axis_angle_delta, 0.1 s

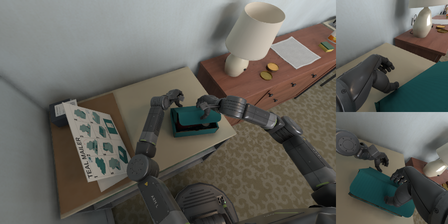R 533 25 987, -1 21 -98, 99 -11 -3, 52, tips 15 13 124, 21 80 125, 4 81 125, -13 81 122, -28 83 109. L 680 68 871, -7 -53 -85, -95 29 -10, 40, tips 14 -20 125, 21 -75 125, 4 -75 125, -12 -76 122, -27 -78 109. Base. Camera 211 286 1629, 48 -14 -87, -23 -97 4

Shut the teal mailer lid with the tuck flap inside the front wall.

right position: -0.5 0.1 -1.7; rotation: -0.11 -0.99 0.00 5.1; gripper: 5.1; thumb: 0.0 0.1 0.0; index: 0.0 0.0 0.0; middle: 0.0 0.0 0.0; ring: 0.0 0.0 0.0; little: 0.0 0.0 0.0
left position: -0.2 0.0 -0.2; rotation: -0.24 -0.78 0.57 0.1; gripper: 4.5; thumb: -0.1 0.5 0.0; index: 0.0 0.1 0.0; ring: 0.0 0.0 0.0
base: 0.0 0.0 0.0
